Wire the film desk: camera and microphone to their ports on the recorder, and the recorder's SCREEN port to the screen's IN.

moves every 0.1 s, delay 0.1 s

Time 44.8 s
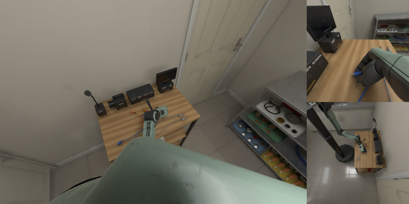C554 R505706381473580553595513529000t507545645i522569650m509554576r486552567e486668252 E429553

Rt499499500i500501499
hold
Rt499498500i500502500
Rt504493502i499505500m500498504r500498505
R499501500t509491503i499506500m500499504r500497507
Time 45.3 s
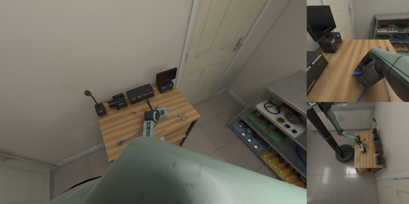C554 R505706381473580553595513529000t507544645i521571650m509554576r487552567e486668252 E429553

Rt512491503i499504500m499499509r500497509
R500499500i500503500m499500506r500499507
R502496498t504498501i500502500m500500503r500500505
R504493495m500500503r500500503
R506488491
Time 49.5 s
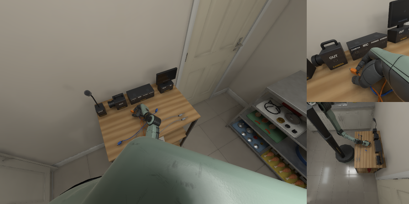C554 R458707375427567514519500598011t520535649i521578650m508552589r487549580e486668251 E429553

R500500500t501518494i502484495m500500496
R499500501t502521492i503481493m500500496r500500496
R499501502t501514495i502488496m500500496r500500497
R499502501t501511497i502490497m500500496r500500497
Rt500505499i500496499m500500496r500500497
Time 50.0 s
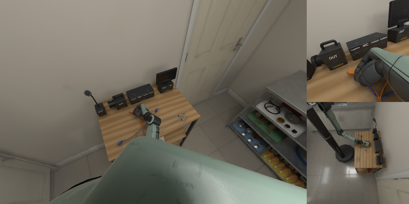C554 R458708375427567514519500598000t520547646i523567647m508552584r487549575e487668252 E429553

R498498499499501502500t500507498i500493498m500500496r500501497
R496494500497502504500t500511497i501490497m500500496r500501497
R494488500493503508500t501507498i501494498m500500497r500501497
R492484499488505512500i501493498m500501497r500501497
R490482498483507517500t501509497i501491497
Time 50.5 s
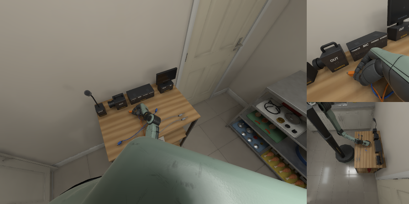C554 R457705375423563512522507597000t520547647i522567648m508553578r487550570e487668252 E429553

R488483497480509520500t501512496i502488496r500502498
R489485498478510519500t502515495i503486495
R490488498477510519500t502518493i503483493
R491492497477510518500t502521491i503480491
R491494497476510517500t503524490i504477490
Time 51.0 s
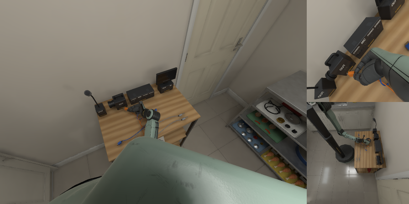C554 R450695374407536509527551581000t520548647i523566648m508554576r487552567e487667256 E429553

R492496498475511516500
R492499499474511515500
R492501499474511514500
R494501500479509511500t502495503i499506503m500499514r500496513
R497501500490504505500t502497503i499504503
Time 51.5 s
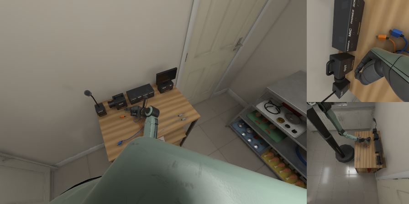C554 R445693373402512519519589541000t517552646i523563647m508554576r487552567e487666261 E429553

Rt502499502i499502502r500498510
Rt501503501i500497501
R500499500500500500500t501495500i500502500
R500495500i500503499
R501491499503498499500t500498500i500499499
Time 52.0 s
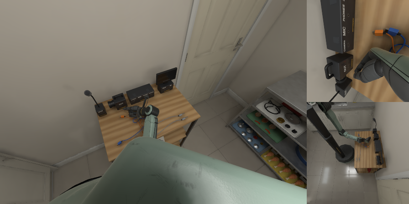C554 R444693373403509521516593532000t519549649i522567652m508553590r487548580e487665262 E429553

R502491499509494495500t500497500i500503499
R502492499515490491500t500499500i500502500
R502494498520486489500t500495500i499505500
R503497498522485488500t500498500i500502500
R503499498523485487500t500496500i499504500
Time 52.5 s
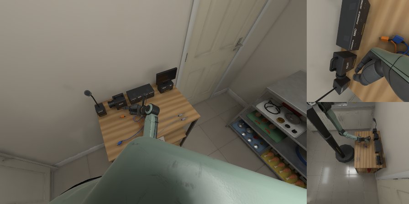C554 R445689372402518510520582553000t519543649i522569650m508553590r487548580e487665262 E429553

R502501497523485487500t500499500i500501500
R502503496522485488500t500495500i499504500
R502504496522485488500t500494500i499506500
R502505496523485487500
R501507496523485487500
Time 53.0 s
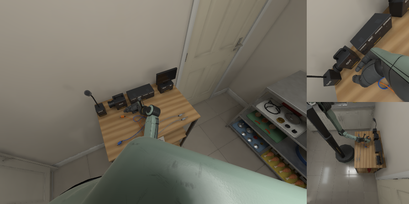C554 R447691370409541494515546588007t519538649i521574650m508553590r487548580e487666260 E429553

R500509496522485488500
R499511495521485488500
R499513495518488490500
R498514496513491493500
R498512498
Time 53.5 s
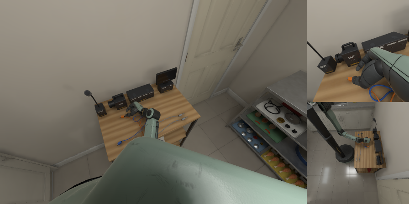C554 R447697368424564492495505600012t519535649i520578650m508553590r487548580e487667256 E429553

R498509499502499499500
R499505500
hold
hold
R495502499
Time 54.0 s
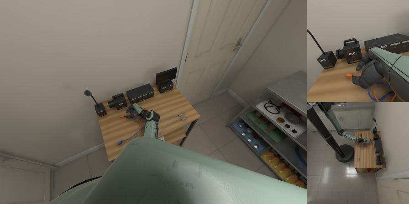C554 R447701367426567493490500600012t519535649i520578650m508553590r487548580e486667256 E429553

R490505498
R486508498
R484510498
R488510499
R493508499
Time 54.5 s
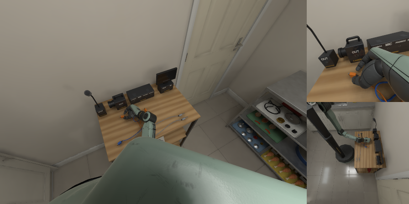C554 R441705366426567493491500600012t519535649i520578650m508553590r487548580e485667255 E429553

R497504500
hold
R500500499
Rt500502500i500497500
R500501500t501503499i501496499m500500499
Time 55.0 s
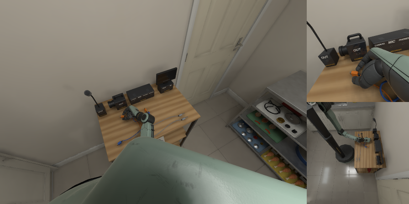C554 R439707366426567493491500600012t519535649i520578650m508553590r487548580e485667254 E429553

Rt501508499i501491498m500500497r500500498
Rt500502500i500497500m499500500r500500501
R500501500t500502501r500500501
Rt500504499i501496499m500500501r500501500
Rt501513496i502486495m500500496r500500496
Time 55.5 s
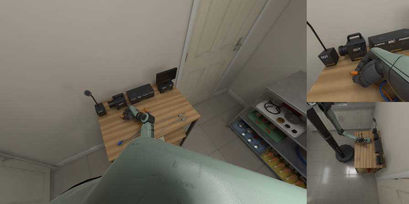C554 R439707366426567493491500600004t520539648i521572650m508553589r487548580e485667255 E429553

Rt502523492i504477491
R499501500t502522492i504478491m500500496r500500496
Rt503522491m500500496r500500497
R499501499t503523491i504478491r500500497
R499499500t503524491i504476490m500500496r500500497
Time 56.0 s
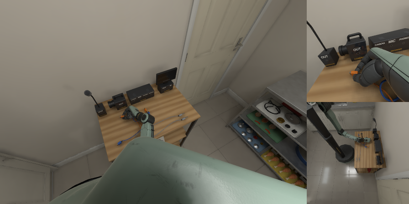C554 R439708366426567493491500600000t520543647i522568649m508553584r487549575e485667255 E429553

R500495500i504475489m500500496r500501497
R500490500t504525490r500501497
R500486500m500500497r500501497
R500488500i503475488m500501497r500501497
R500492500
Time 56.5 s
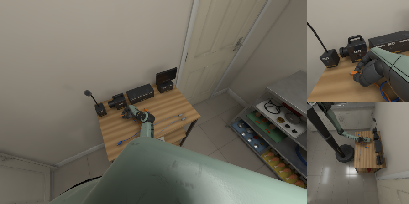C554 R439704366426567493491500600000t519544647i524568649m508553579r487550570e485667254 E429553

hold
R500499500m500500499r500501499
R500499500
hold
hold
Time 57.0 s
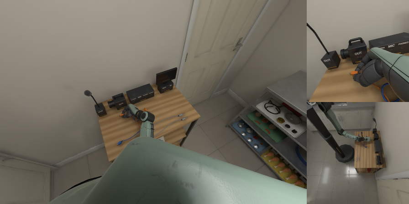C554 R439702366426567493491500600000t519544647i522568649m508554576r487551567e485667254 E429553

hold
R499496500498501502500
R499492500495503504500
R499487500489506507500
R498483500483509510500
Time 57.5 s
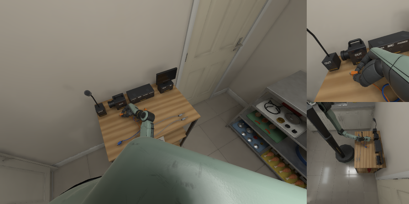C554 R438699366423563492494505600000t519544647i522568649m508554576r487551567e485667254 E429553

R499483500479511513500
R499485500476513515500
R500489500474514515500t506525490i505475489
R501492501474515514500
R502495502474515514500
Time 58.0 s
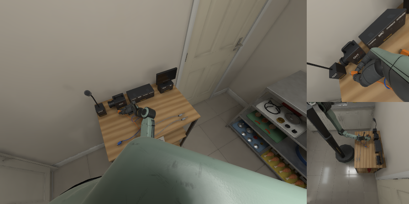C554 R437690366407536491510548587000t519544647i522568649m508554576r487551567e485667257 E429553

R502497502473515514500
R503500503473515513500
R503503504473515511500
R503506505473516511500
R503508505473516511500t503527489i505473488
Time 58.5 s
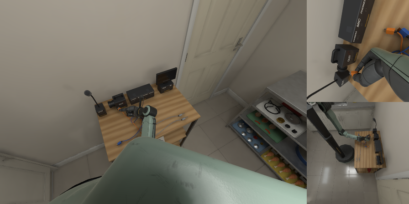C554 R439689369401511508514587547000t519544647i522568649m508554576r487551567e486666260 E429553

R503512506473516510500
R503514508473516509500
R501515509476514507500
R500515509480512506500
R499513507486508504500
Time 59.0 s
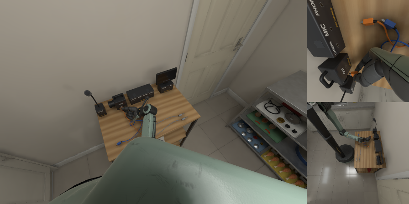C554 R440696374406504534503600497000t518544647i523568649m508554576r487551567e486664265 E429553

R499508505493504501500
R499504502497502500500
hold
R500500500
hold
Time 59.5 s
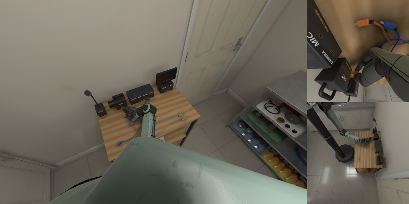C554 R440699376408505540500599487000t518544647i523568649m508554576r487551567e486663268 E429553

hold
hold
R499501502495501501500
R497502504491501501500
R496502506492500501500
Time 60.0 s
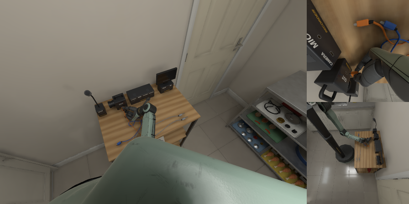C554 R440700377409506540499598482000t518544647i523568649m508554576r487551567e486663269 E429553

R497503506493500501500
R497501506
R497500505
R498500505499500500500
R498500504
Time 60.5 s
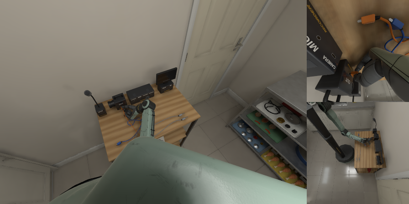C554 R438701380409508540497596474000t518544647i523568649m508554576r487551567e486660275 E429553

R498500504497501501500
R497499504496501502500
hold
R498499503499500500500
hold
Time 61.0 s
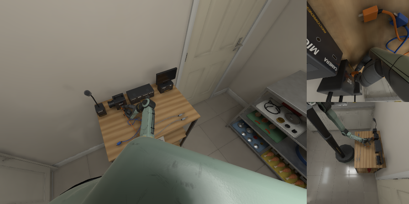C554 R437701381409509540495595469000t516545647i523568650m508554576r487551567e486659278 E429553

hold
hold
R497499504498500501500
R496499506496501502500
R495498507495501502500
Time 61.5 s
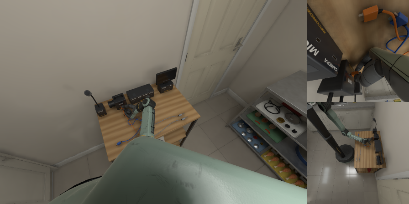C554 R437701381409509540495594466000t515545647i523568650m508554576r487551567e486658280 E429553

R494498507496500502500
R495498507
hold
hold
R494498507500500500500
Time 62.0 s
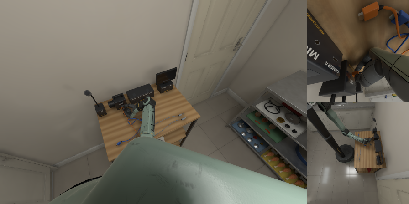C554 R437701382409509539492592461000t514546646i523568650m508554576r487551567e486657283 E429553

R494498509
R493498510500501501500
hold
R494499506500500500500
hold
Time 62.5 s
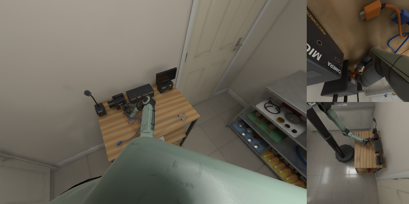C554 R436700384409509540492591460000t514546646i523568650m508554576r487551567e485656284 E429553

hold
R494499506
R494499505502500500500
R497499501507500497500
R500500497512499495500
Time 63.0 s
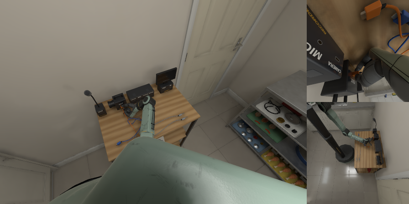C554 R436700383409509539493592462000t514546646i523569650m508554576r487551567e485656284 E429553

R500500496509499497500
hold
hold
R500499498t506525490i504472487
Rt506519494i503479492m500500502r500499503
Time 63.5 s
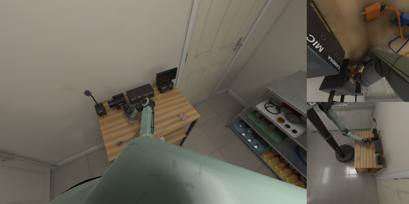C554 R437700382409509540496596471000t516545647i523568650m508554576r487551567e485658279 E429553

R500498498t504504499i500494497m500500505r500497507
R502497498t504497501i499503500m500497510r500499509
R504497499t502492502i496507500m500498510r500500508
R507498499t502491501i497506500m500500508r500500506
R510498498t501494501i498505500
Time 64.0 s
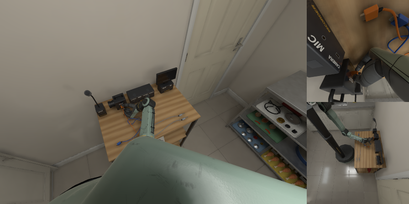C554 R438699382409509540497596471004t519540648i522574650m508551587r487550577e486659278 E429553

R512499498t500498500i499501500m500501502
R514499499t500501500i500499500
R516497499501500499500t500499500i500501500
R518492500503501496500
R520488500506501492500
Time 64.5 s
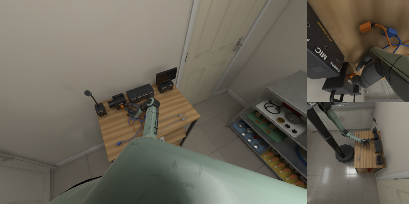C554 R446698381409510540498596472010t520536649i521577650m508553589r487549580e488659278 E429553

R524488500512500486500
R527490499516500481500
R527493497518500477500
R526496496519499475500
R525498495520499474500
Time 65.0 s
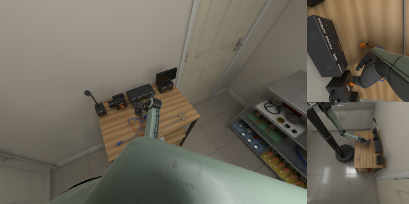C554 R460694381415529545531595498011t520535649i521578650m508553589r487549580e488663269 E429553

R525498494519498473500
R525498493518498472500
R524498492517498472500
R522498491516497471500
R521499490515496471500
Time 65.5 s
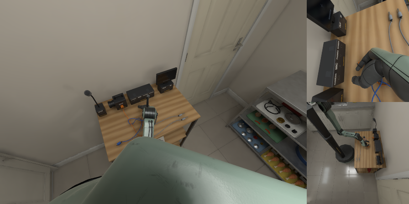C554 R476693377434552555573562529011t520535649i521578650m508553589r487549580e485668252 E429553

R519502489514495471500
R517506489513495471500
R511512490512495475500
R505517492509496480500
R501516494506497487500
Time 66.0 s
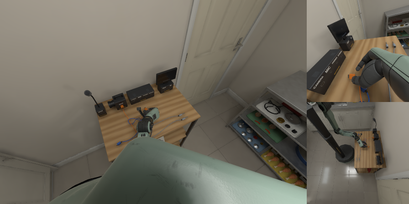C554 R486697372460566563588510546011t520535649i521578650m508553589r487549580e484670235 E429553

R499511496503498494500
R499506498501499498500
R500503500
hold
hold
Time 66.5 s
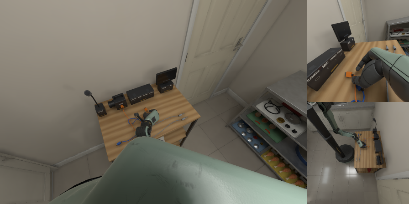C554 R486701371464567565587500549011t520535649i521578650m508553589r487549580e484670230 E429553

hold
Rt500498500i500502500
Rt500488502i499514502
Rt499472502i498529502
Rt500462500i499535500
Rt501469498i500532496
Rt501478496i501519496
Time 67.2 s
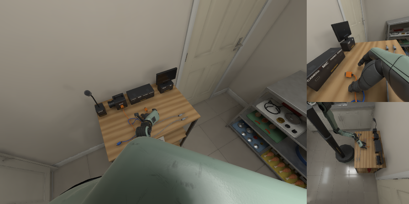C554 R486701371464567565587500548060t519503651i519611652m508553589r487549580e484670230 E429553

hold
Ri500503499
hold
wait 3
R500499500t500505502i500495502
R500497500
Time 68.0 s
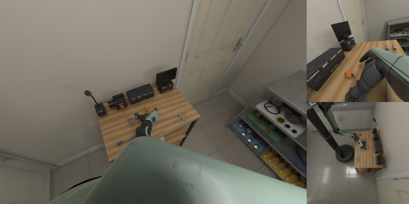C554 R486701371464567565587500548083t520487647i520625648m508553589r487549580e484670230 E429553

R500497500499500499500
R500498501498500499500t500503500i500497500
R499498501498500499500t500501500i500499500
R499498501498500498500t500509502i500491502m500500498r500500498
R500499502497499498500t500501500i500498500m500500501r500499500
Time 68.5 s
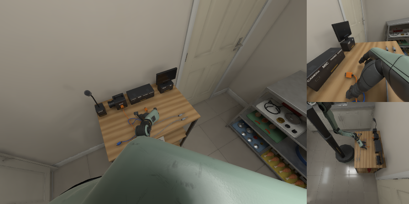C554 R486700371465569563588500548074t520493649i520619650m508553589r487549580e484670232 E429553

R500499502495499498500t500503499i500497499m500500501
R500499502494500496500t500499499m500500501r500500501
R499499503493500495500t500502499i500497499
R499499504492499495500t500504500i500495500
R499499504491499495500t500505500i500494501
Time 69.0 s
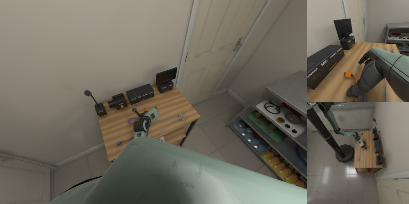C554 R486700372470578555587499549066t520498649i520612650m508553590r487549580e484669237 E429553

R499500505491499495500t499504500i499495501
R499501505491499495500t499504500i499495500
R499502504491500495500t500504500i500497500
R499502504491500495500t500505500i500497500
R499502505490499495500i500496499
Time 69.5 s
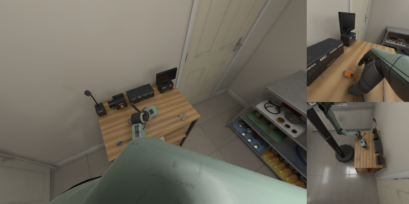C554 R486701374477588541587499550055t519505649i519605650m508553590r487549580e483669247 E429553

R499503505491499495500t500505500
R499503504492499495500i500496496
R499504504492499495500t500504499i500495492
R499504504492500495500t500504496i501496492
R499503503492500495500t500505493i501497492
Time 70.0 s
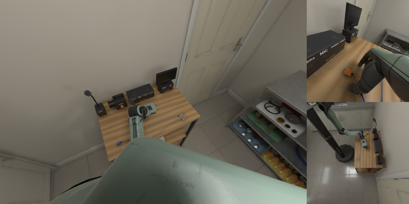C554 R486703376485596525586500552044t520511648i519596644m508553590r487549580e481666257 E429553

R499504503494499496500t500504492i501496492
R500504503496500498500t500504492i501496492
R500503501497500499500t501505490i501496493
R500502501498500499500t501505491i501496496
R500503501499500499500t502504492i501496498
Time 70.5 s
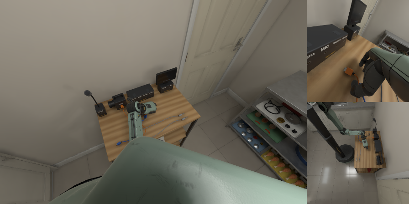C554 R485706377490598516585500552033t521520635i522590631m508553590r487549580e479665264 E429553

R500503501t501504495i500496499
R500503500i500496500
R500502500t500503499i500497500
R500501500499500500500
Rt501503500
